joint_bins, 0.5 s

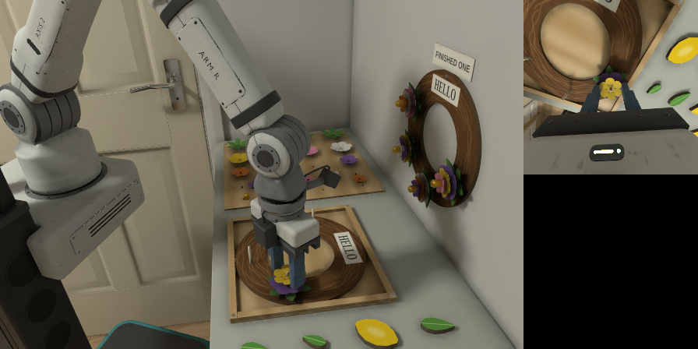R joints 99 39 108 0 33 -63, -26 -510 47, 0 0 -100, -59 -81 0, 39. Torso joints 526. Base. Camera -473 -663 499, 81 33 -50, 33 -94 -8

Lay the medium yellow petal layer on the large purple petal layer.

128 130 128 128 126 126 114 128 128 128 128
